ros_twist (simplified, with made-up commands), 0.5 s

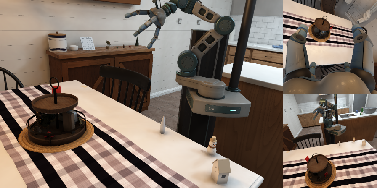R 84 -416 468, 32 -73 -60, -95 -21 -24, 160, tips 0 -93 158, 93 0 158, 0 93 158, -93 0 158. Camera 1236 -349 544, -94 -3 -34, -5 100 6

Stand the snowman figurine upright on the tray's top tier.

twist: {linear: {x: 0.060, y: 0.011, z: -0.019}, angular: {x: 0.04, y: -0.01, z: 0.19}}
gripper: {position: 0.140}
thumb: {thumb_x: 0.000, thumb_y: 0.029, thumb_z: -0.001}
index: {index_x: -0.028, index_y: 0.000, index_z: -0.001}
middle: {middle_x: 0.000, middle_y: -0.028, middle_z: -0.001}
ring: {ring_x: 0.028, ring_y: 0.000, ring_z: -0.001}
